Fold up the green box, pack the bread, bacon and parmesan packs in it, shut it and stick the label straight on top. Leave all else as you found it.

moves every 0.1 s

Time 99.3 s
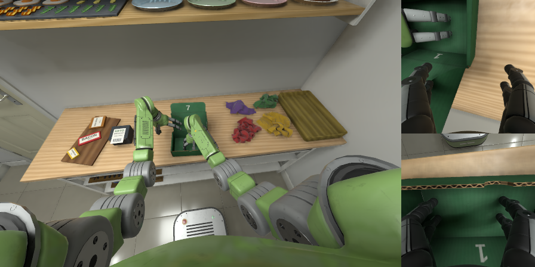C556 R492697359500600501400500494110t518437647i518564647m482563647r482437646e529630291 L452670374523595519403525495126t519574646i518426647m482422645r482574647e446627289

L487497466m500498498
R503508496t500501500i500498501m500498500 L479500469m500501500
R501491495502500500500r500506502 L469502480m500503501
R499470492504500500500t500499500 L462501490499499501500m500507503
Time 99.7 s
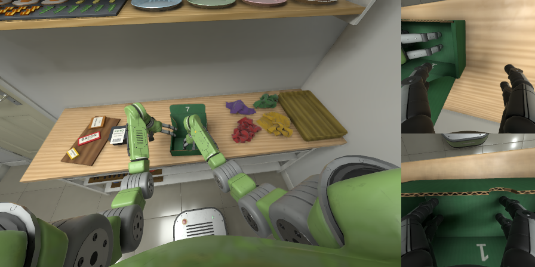C556 R492695357500600502400500494109t518438647i518564647m482562647r482442648e529631288 L443670363522596519403523495126t519574646i518426647m482418642r482574647e444632279

R498452492507500500500m500500499r500500501 L455498490498494502500m500510504
R500447489507500500500i500499500m500501500r500495499 L453496484497489503500m500507503
R506450484508500501500i500500499 L452496480496487504500m500503502
R514456482509500501500i500501499r500496498 L452496480496487504500
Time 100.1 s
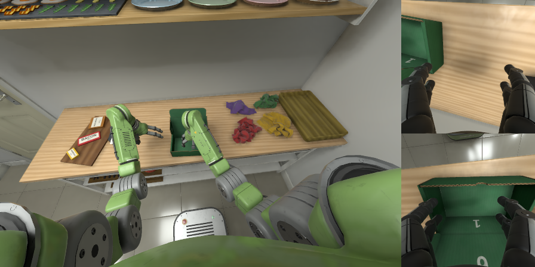C556 R493675352499599514400500494108t518437647i518562647m482563647r482439647e532631281 L423669357516597517404519480126t519574646i518426647m482426646r482574647e439632277

R529471487507500501500 L452496482496486504500
R542484494 L453496483496486504500
R551493499501500501500r500499500 L453496485496487504500
R554495501501500501500 L452497485496487504500
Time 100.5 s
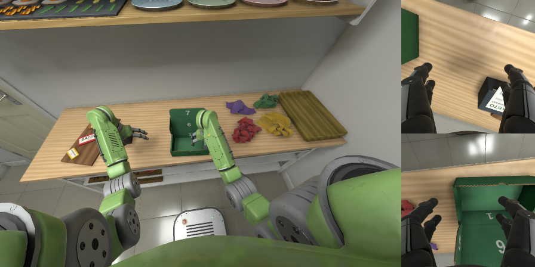C556 R510668351497598519400498494109t518437647i518563647m482563647r482437647e540632273 L403668350508599514409513461126t519574646i518426647m482426647r482574647e433630276

R555496500501500501500 L452497483496487504500
R554496499501500501500 L453496482496486504500
R554496499502500501500 L452495482496486504500
R554495501 L452496482496487504500
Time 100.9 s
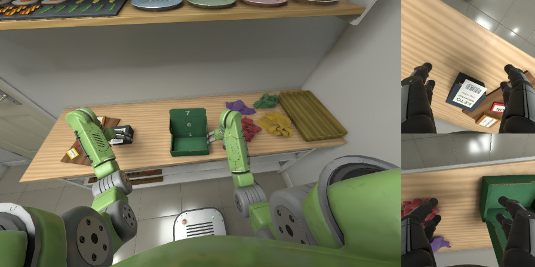C556 R532667351494598521400496494109t518437647i518563647m482563647r482437647e547633267 L382666343501600510418507443126t519574646i518426647m482426647r482574647e425627277

R553495503501499500500 L452496483496487504500
R553495505501498501500 L452496484496487504500
R553495505501498501500 L452496484496487504500
R553495505501498501500 L456496484496487504500
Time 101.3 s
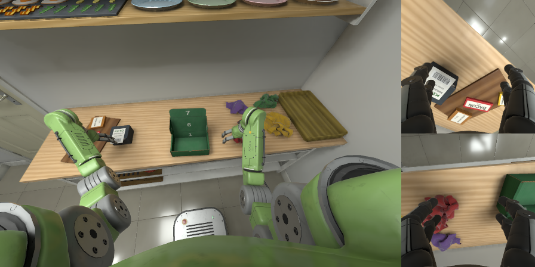C556 R551665353492597522401494491109t518437647i518563647m482563647r482437647e551632268 L364665337496600504428500430126t519574646i518426647m482426647r482574647e416622278

R553495504501498501500 L472497489498492503500
R553494504501498501500
R553494504501498501500 L501499498500500501500
R550495505501498501500
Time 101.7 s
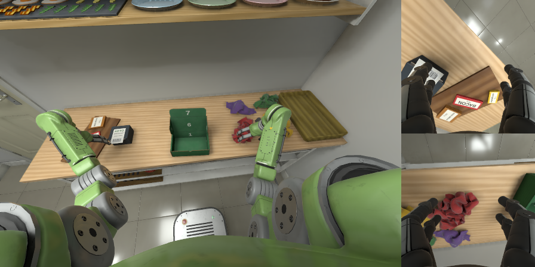C556 R575662356488597523401491487109t518437647i518563647m482563647r482437647e558630273 L357665334494600502433497425126t519574646i518426647m482426647r482574647e413620279

R533497503
hold
hold
hold
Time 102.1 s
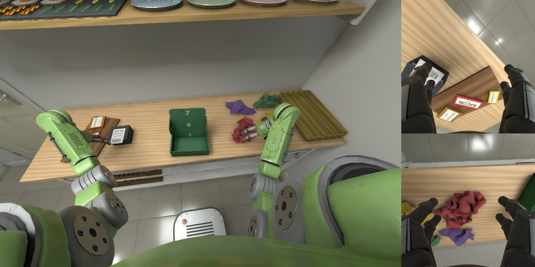C556 R581662356488597523401491487109t518437647i518563647m482563647r482437647e560629275 L357665334493600502433497425126t519574646i518426647m482426647r482574647e412620279

hold
hold
R502500499 L501499498
hold
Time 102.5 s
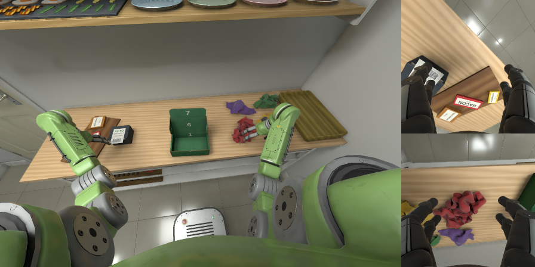C556 R581662356489597523401491487109t518437647i518563647m482563647r482437647e560629275 L357665334493600502433497425126t519574646i518426647m482426647r482574647e413621279

L501499498
hold
hold
L501499499
B500501499
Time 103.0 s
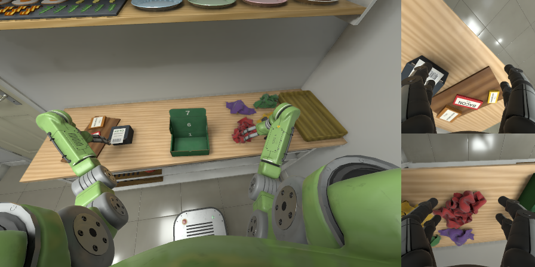C556 R581662356489597523401491487109t518437647i518563647m482563647r482437647e561629275 L357665334493600502433497425126t519574646i518426647m482426647r482574647e413621278

B499506496
B499512492
R499499498 B498520487
B497526483
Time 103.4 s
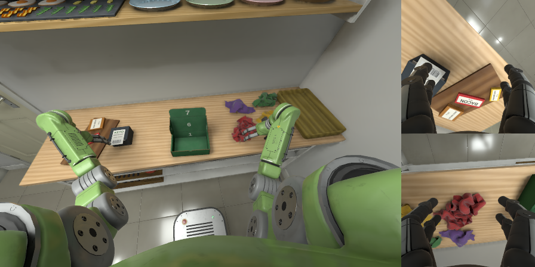C556 R580662356488597523401491487109t518437647i518563647m482563647r482437647e560629275 L356664334493600502433497425126t519574646i518426647m482426647r482574647e412621278

B496533479
B496539475
B496544471
B496549468
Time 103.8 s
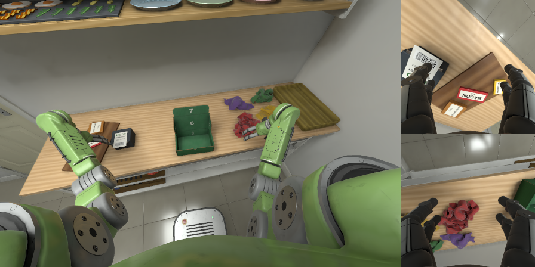C556 R581662356488597523401491487109t518437647i518563647m482563647r482437647e562629276 L357664334493600502433497425126t519574646i518426647m482426647r482574647e414621278

B495553465
B495557463
B495561460
B495563459
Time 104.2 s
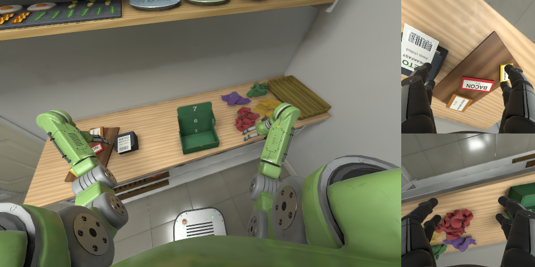C556 R580662356488597523401491487109t518437647i518563647m482563647r482437647e562629277 L357664334493600502433497425126t519574646i518426647m482426647r482574647e414621278

B494565457
B494567456
B494568455
B495567456
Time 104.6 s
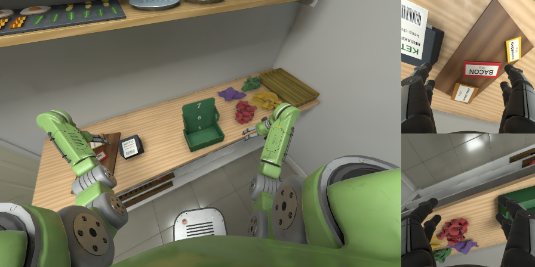C556 R581662356489597523401491487109t518437647i518563647m482563647r482437647e563629277 L357665334493600502433497425126t519574646i518426647m482426647r482574647e415621278

B495567457
B495565458
B494563459
B495560460
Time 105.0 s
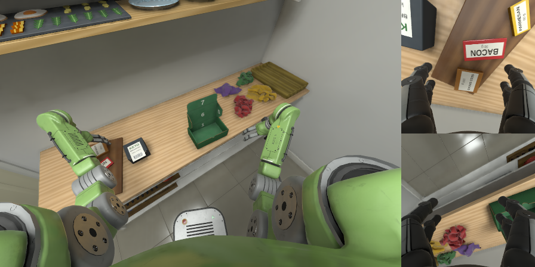C556 R581662356489597523401491487109t518437647i518563647m482563647r482437647e563629277 L357665334494600502433497425126t519574646i518426647m482426647r482574647e415621278

B495556463
B495552466
B495547469
B496543472
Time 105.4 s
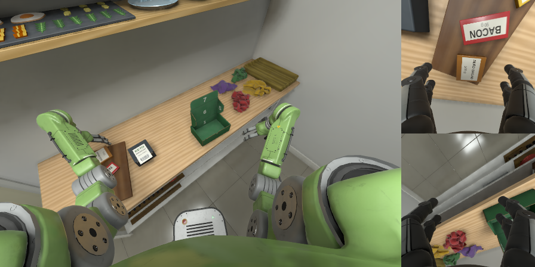C556 R581662356489597523401492487109t518437647i518563647m482563647r482437647e563629276 L357665334494600502433497425126t519574646i518426647m482426647r482574647e415621279

B497537475
B497531480
B497525484
B498518488
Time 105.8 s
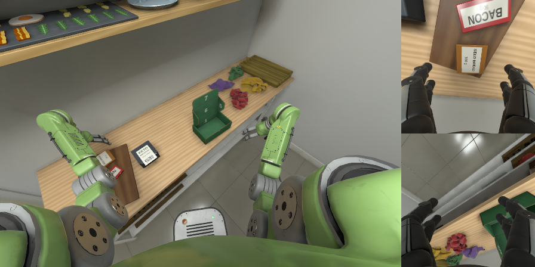C556 R581662356489597523401492487109t518437647i518563647m482563647r482437647e562629276 L358665334494600502433497426126t519574646i518426647m482426647r482574647e415621278

B499511492
hold
hold
hold
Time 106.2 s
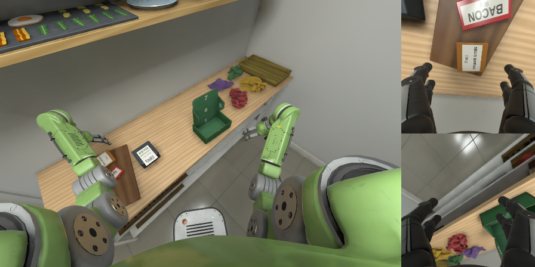C556 R581662356489597523401491487109t518437647i518563647m482563647r482437647e561629275 L357665334493600502433497426126t519574646i518426647m482426647r482574647e413621279

hold
hold
hold
L499512495500500499500t500499500i500501500m500501500r500499500
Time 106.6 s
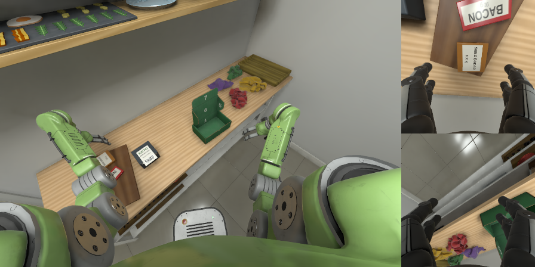C556 R581662356489597523401491487109t518437647i518563647m482563647r482437647e560629275 L357665334493600502433497425126t519574646i518426647m482426647r482574647e413621278

L499525492500500498500
L500532491500500497500
L500531492500499497500
L500530491500499498500
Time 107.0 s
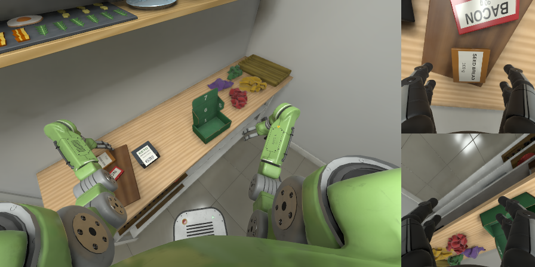C556 R581662356489597523401491487109t518437647i518563647m482563647r482437647e560629275 L356678331498600501434499425126t519573646i518428647m482427647r482573647e413624276

L499528491500500498500
L500518494500500499500
hold
L501499499
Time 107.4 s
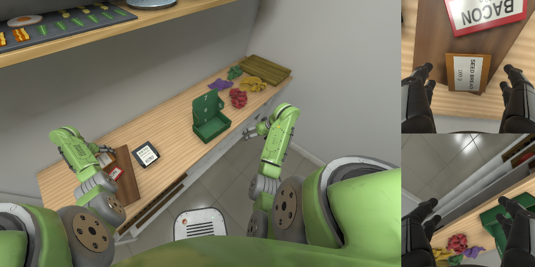C556 R581662356489597523401491487109t518437647i518563647m482563647r482437647e561629275 L356685329499600501434500425126t519573646i518428647m482427647r482573647e413626275

hold
hold
hold
L500509500500501499500t500494500i500506500m500505500r500495500
L499519501499501499500t500489500i500511500m500511500r500489500
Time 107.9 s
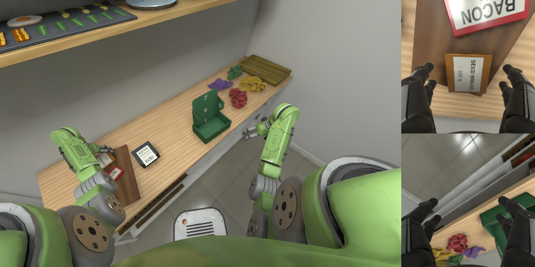C556 R581662356489597523401491487109t518437647i518563647m482563647r482437647e560629275 L356687329500600501433500425122t519569647i518431647m482430647r482570647e412626275

L499523501t500488500i500512500m500511500r500489500
L500519500t500491500i500511500m500510500r500489500
L501512499t500494500i500510500m500510500r500490500
L501506499t500496500i500504500m500504500r500496500
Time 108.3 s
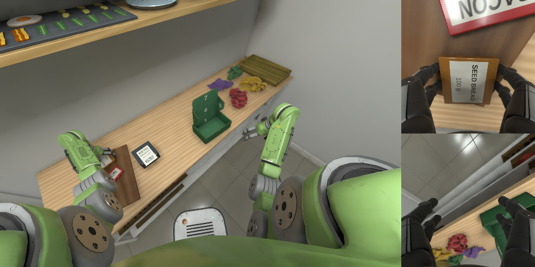C556 R581662356489597523401491487109t518437647i518563647m482563647r482437647e561629275 L356694330500600500433500426098t519558647i518444647m482443647r482557647e412625276

L501501499t500495500i500499500m500504500r500501500
Lt500503500i500504500r500496500
Lt500500501i500511501m500509501r500490501
Lt500496502i500517501m500514501r500484501
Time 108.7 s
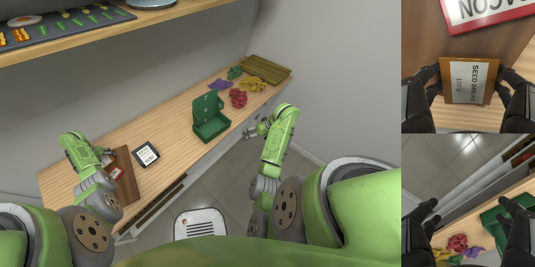C556 R581662356489597523401491487109t518437647i518563647m482563647r482437647e560629275 L356695330500600500433500426097t519559647i518445647m482445647r482557647e411625276

Lm500514501
hold
Lm500511501r500485501
Li500511500
Lt500496500
L500499499
L500495499
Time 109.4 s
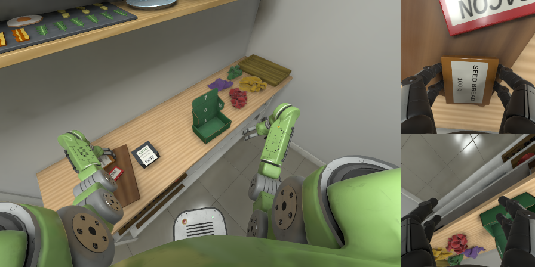C556 R581662356489597523401491487109t518437647i518563647m482563647r482437647e560629275 L356694330500600500433500426091t519556648i518449647m482448648r482555647e411625276

L500489499
L500476499m500509500
L501468499501501501500
L501475499
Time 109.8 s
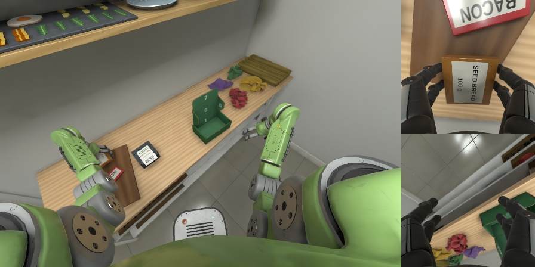C556 R581662356489597523401491487109t518437647i518563647m482563647r482437647e561629275 L356685329499600501433500426091t519556648i518449647m482449648r482555647e412625275

L502489499
hold
hold
hold
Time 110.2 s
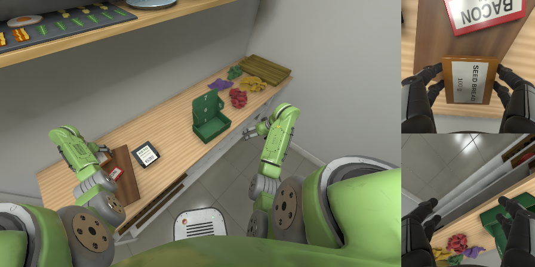C556 R581662356489597523401491487109t518437647i518563647m482563647r482437647e560629275 L356684329499600501433500426091t519556648i518449647m482449648r482555647e412625275

hold
R501499501 L501486499502500501500
R502499503 L501472498503500502500
R502500502 L501465498503499503500
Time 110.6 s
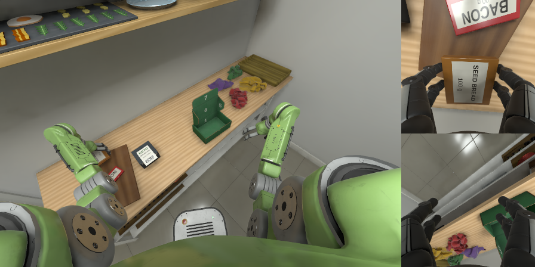C556 R581662357489597523401492487109t518437647i518563647m482563647r482437647e561629276 L356677329497600503433501426090t519556648i518450647m482449648r482555647e413625274

L501468499502499503500
L501480500501500502500
hold
L500499499
